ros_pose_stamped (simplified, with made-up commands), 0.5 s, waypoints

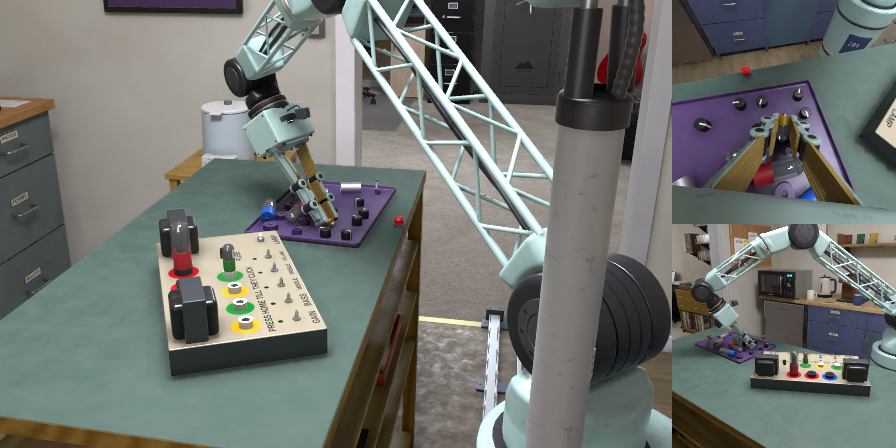R 724 -349 35, -58 -1 -82, -2 100 0, 20. Base. Camera -225 803 595, 58 -73 -37, -79 -62 -1
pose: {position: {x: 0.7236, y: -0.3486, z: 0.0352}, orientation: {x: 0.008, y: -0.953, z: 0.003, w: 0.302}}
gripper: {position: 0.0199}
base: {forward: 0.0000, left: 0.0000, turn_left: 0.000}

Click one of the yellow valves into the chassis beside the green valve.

pose: {position: {x: 0.7236, y: -0.3486, z: 0.0462}, orientation: {x: 0.010, y: -0.954, z: 0.003, w: 0.299}}
gripper: {position: 0.0000}
